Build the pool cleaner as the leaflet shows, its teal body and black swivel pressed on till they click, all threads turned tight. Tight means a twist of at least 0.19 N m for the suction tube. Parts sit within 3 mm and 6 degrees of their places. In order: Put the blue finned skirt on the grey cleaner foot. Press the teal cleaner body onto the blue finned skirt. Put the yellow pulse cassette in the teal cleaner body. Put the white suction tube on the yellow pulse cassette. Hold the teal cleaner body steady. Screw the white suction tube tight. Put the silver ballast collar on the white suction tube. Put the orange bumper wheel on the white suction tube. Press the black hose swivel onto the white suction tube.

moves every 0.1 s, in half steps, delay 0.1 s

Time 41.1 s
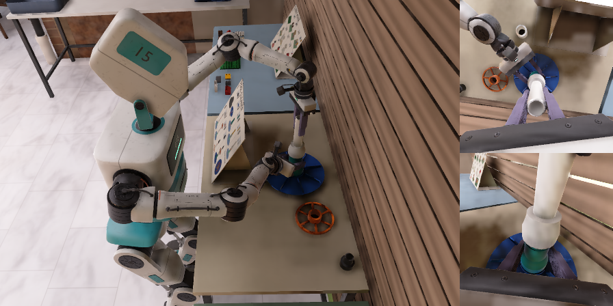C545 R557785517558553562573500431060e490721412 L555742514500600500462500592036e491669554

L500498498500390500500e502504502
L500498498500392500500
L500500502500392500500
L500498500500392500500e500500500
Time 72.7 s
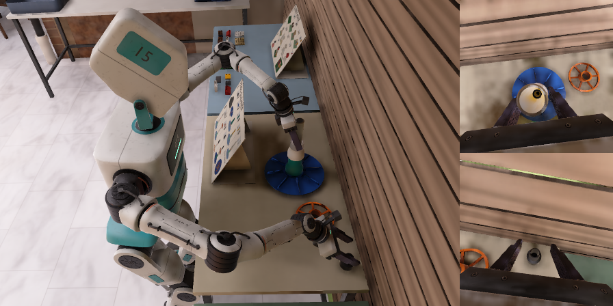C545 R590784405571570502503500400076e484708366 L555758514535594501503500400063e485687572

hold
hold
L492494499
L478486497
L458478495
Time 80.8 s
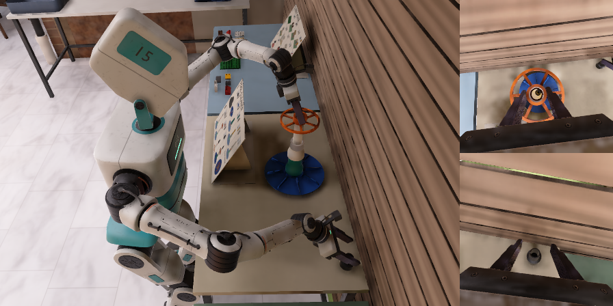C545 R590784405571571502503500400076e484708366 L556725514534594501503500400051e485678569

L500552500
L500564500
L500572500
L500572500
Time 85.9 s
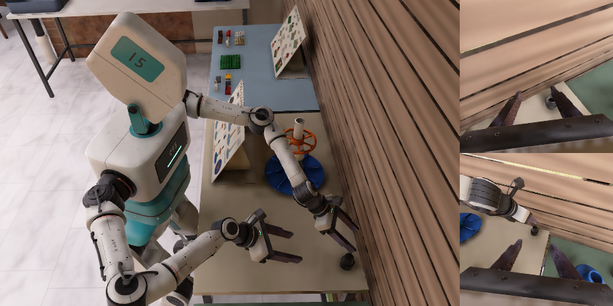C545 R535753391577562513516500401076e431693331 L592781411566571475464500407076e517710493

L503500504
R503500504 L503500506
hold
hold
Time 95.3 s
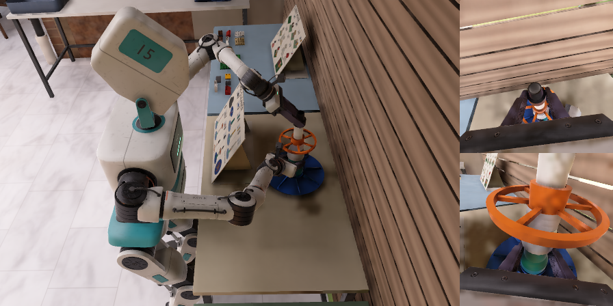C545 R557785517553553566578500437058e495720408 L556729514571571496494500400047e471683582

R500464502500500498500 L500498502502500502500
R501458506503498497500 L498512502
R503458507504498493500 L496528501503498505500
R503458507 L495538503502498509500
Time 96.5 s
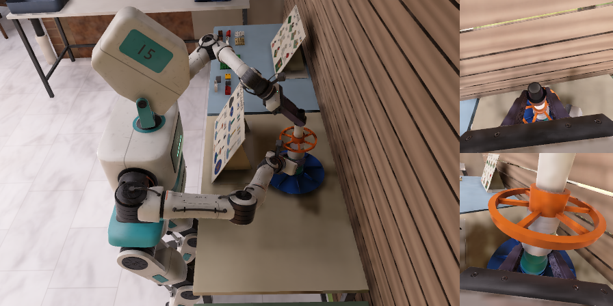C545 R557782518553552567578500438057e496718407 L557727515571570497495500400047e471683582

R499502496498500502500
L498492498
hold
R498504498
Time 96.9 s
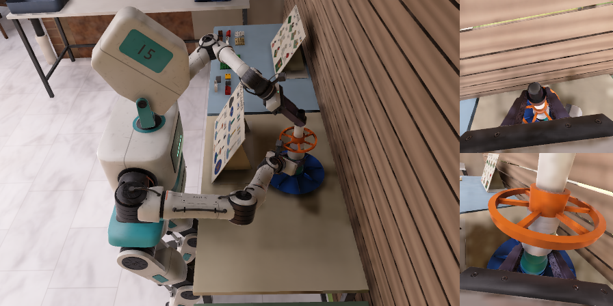C545 R557782517553552567578500438057e496718407 L557727515571571497495500400047e471683582

R498510498 L496500499
R498514498498500502528 L496504499500500500529
R496512499 L498502500
hold
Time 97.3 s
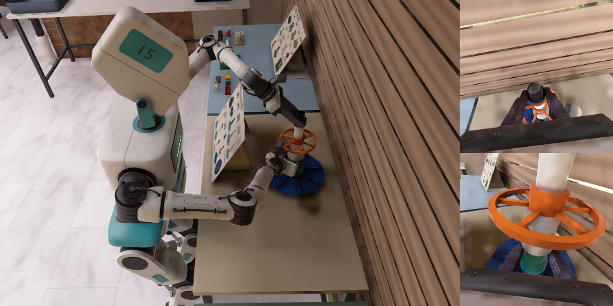C545 R557783517553552567578500438057e496719407 L557729515571571496495500400047e471683582

R496504499 L496494499
hold
hold
R497498497 L498502502
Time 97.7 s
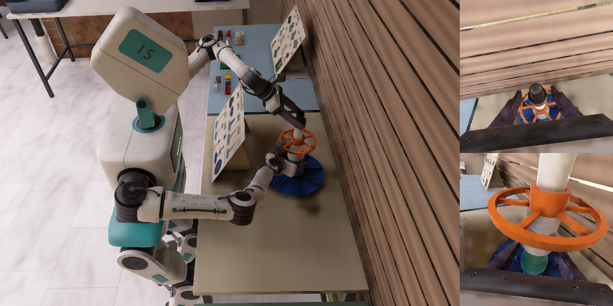C545 R557784517553553566578500438085e495720408 L556728514571571496495500400076e471683582

R491494486 L487492501
R482490471 L473482502
R473484453 L453472502
R469480436 L438466503e467484520
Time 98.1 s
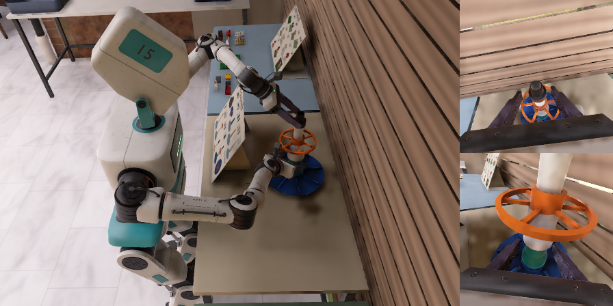C545 R554782513553553566578500438085e496719403 L552726515571571496495500400076e469683583

R472478422 L436460503
R475480415e483502406 L440456501502500500500
R485484417e475514409 L456460503
R492490423e472516422 L473470500
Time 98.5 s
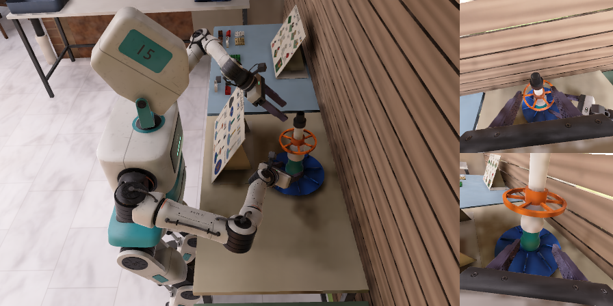C545 R548778495553553566578500438085e494718384 L539716515571570497495501400076e463679586

R499494440e474512439 L489484502
R501496459e484502462
R500500480
L500500500
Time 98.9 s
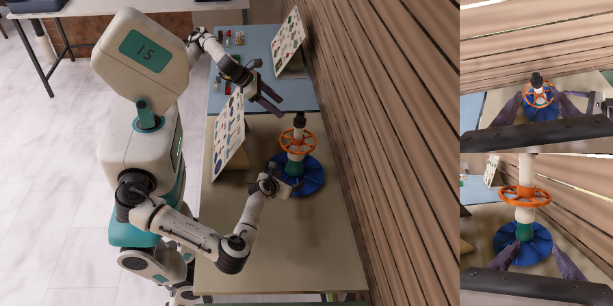C545 R547776484553553566578500438085e489720371 L536713515571571497495501400076e461678587

hold
hold
hold
hold
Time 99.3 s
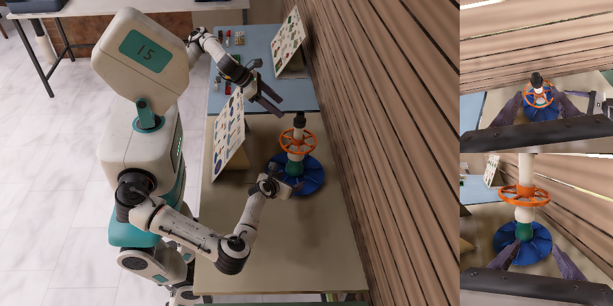C545 R547776483553553566578500438085e489720370 L536713515571571497495501400076e461678586

hold
hold
hold
hold
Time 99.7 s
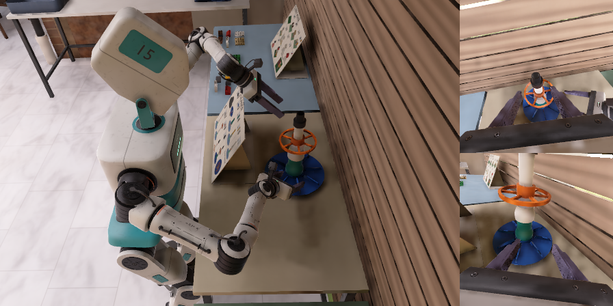C545 R547776483553553566578500438085e489720370 L536713515571571497495501400076e461678586

done
